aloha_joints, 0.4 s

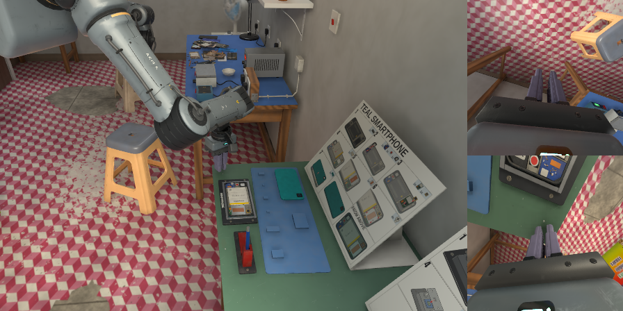R joints -1 42 -14 91 -75 -47 19, 343 -367 22, 1 2 -100, -95 32 0, 9. L joints 74 18 -102 85 -72 -13 119, 455 71 137, -1 0 -100, 62 79 0, 15. Torso joints 588. Base. Camera -405 -906 721, 68 44 -58, 56 -83 3
[1.293, 0.312, -1.777, 1.484, -1.258, -0.231, 2.069, 0.16, -0.020, 0.725, -0.241, 1.593, -1.308, -0.827, 0.324, 0.10, 0.588, 0.000, 0.000, 0.000]

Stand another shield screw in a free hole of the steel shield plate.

[1.291, 0.312, -1.778, 1.482, -1.255, -0.232, 2.067, 0.16, 0.004, 0.750, -0.312, 1.571, -1.263, -0.823, 0.334, 0.10, 0.589, 0.000, 0.000, 0.000]
